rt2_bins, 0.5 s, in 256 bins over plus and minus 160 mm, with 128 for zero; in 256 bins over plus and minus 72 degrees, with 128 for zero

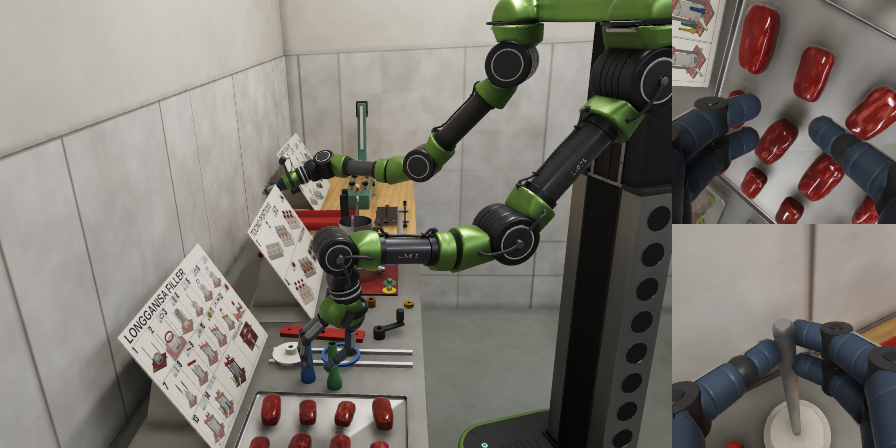R 709 -710 1011, 64 -64 -43, -71 -71 0, 5, tips 0 -10 144, 12 11 146, -12 12 146. L 726 221 937, 48 0 -88, -88 0 -48, 29, tips 0 24 146, 12 -22 147, -12 -22 147. Base. Camera 871 1117 1567, -20 -91 -36, -97 23 -5

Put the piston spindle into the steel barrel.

0 128 127 138 132 133 128 255 128 127 129 128 128 128 128 128 128 128 128 128 128 128 128 196 128 128 128 128 128 128 128 128 128 128 128 128
